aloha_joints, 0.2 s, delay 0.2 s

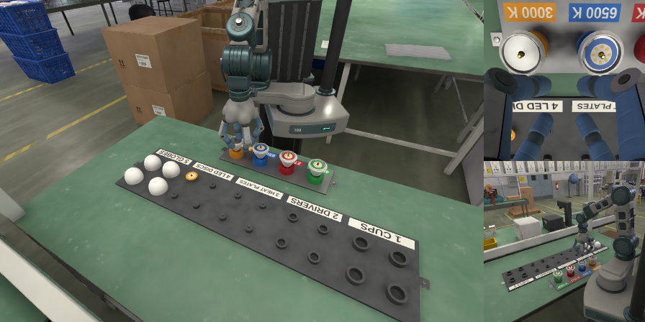R joints 105 -89 2 127 0 51 -29, 296 -238 108, 0 1 -100, 97 23 0, 47, tips 0 -33 157, 33 0 157, 0 33 157, -33 0 157. Torso joints 537. Base. Camera 926 -264 575, -75 3 -66, 7 100 -3
[1.841, -1.562, 0.039, 2.212, -0.008, 0.894, -0.502, 0.29, 0.000, -0.033, 0.157, 0.033, 0.000, 0.157, 0.000, 0.033, 0.157, -0.033, 0.000, 0.157, 0.537, 0.000, 0.000, 0.000]

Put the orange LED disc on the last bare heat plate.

[1.810, -1.299, 0.248, 2.016, 0.000, 0.878, -0.739, 0.30, 0.000, -0.033, 0.157, 0.033, 0.000, 0.157, 0.000, 0.033, 0.157, -0.033, 0.000, 0.157, 0.537, 0.000, 0.000, 0.000]
